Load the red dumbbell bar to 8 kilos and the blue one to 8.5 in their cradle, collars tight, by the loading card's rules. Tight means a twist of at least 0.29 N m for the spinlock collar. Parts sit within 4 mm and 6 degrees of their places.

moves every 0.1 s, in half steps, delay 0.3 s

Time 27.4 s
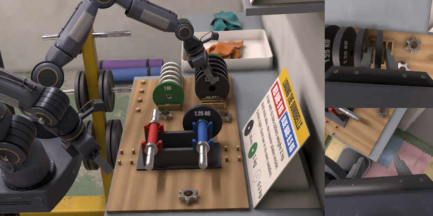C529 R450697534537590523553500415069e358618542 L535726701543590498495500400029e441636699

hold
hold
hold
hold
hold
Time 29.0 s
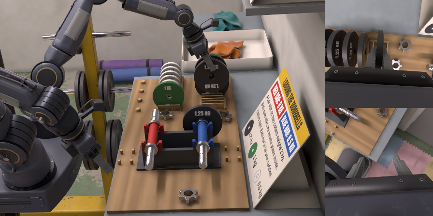C529 R450697534537590523553500415069e358618542 L534710697543590498495500400013e435631696

L484456385
L482458386
L483456388
L484456390
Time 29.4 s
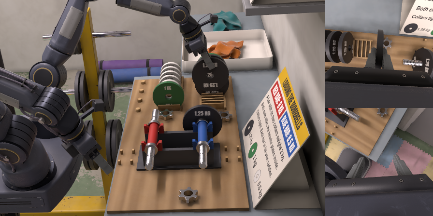C529 R450697534537590523553500415069e358618542 L532700676543590498495500400013e432625688

L483458388
L483462388
L482474386
L484486385
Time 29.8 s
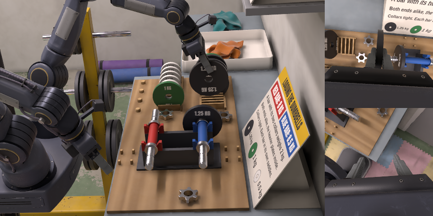C529 R450697534537590523553500415069e358618542 L529693656543590498496500400013e431622679

L482500382
L482506382
L480512383
L483510388
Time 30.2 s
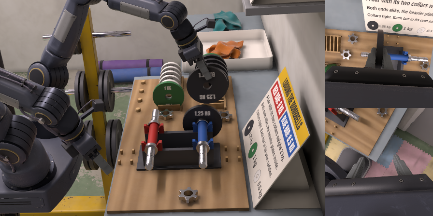C529 R450697534537590523553500415069e358618542 L526688630543590498495500400013e433622668

L481510384
L482510386
L482512386
L483512388
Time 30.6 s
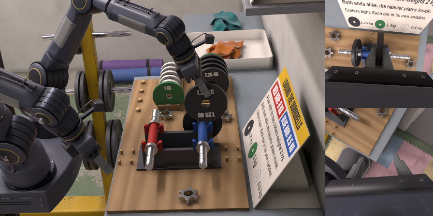C529 R450697534537590523553500415069e358618542 L523691605543590498495500400013e436626654

L483512388
L482516391
L486544422
L490574452
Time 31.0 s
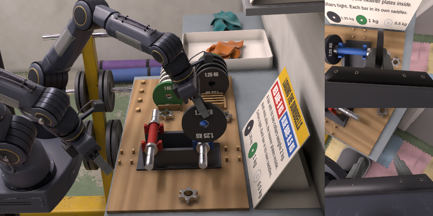C529 R450697534537590523553500415069e358618542 L520694582543590498495500400013e439633637

L496594487
L497592504
L498572519
L498548523e514504511
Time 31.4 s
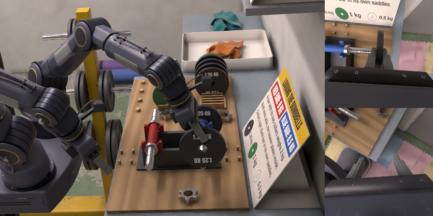C529 R450697534537590524553500415069e358618542 L518704564543590498495500400013e441643624

L500518518e511500513
L498502510e505498506
Le498496501
hold
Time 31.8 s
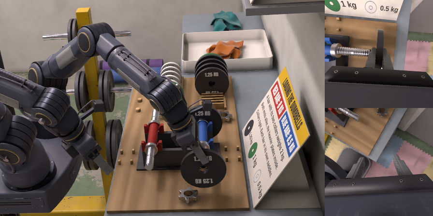C529 R450697534537590524553501415069e358618542 L518720564543590498495500400013e443646623

hold
L495490507
L492490511
L493490512
L495492513
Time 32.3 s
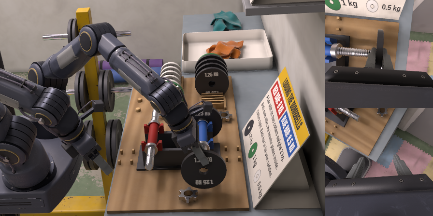C529 R450697534537590524553501415069e357618542 L518722566543590498495500400013e443647624

L499492516
L498494523
L498494537
L500494549
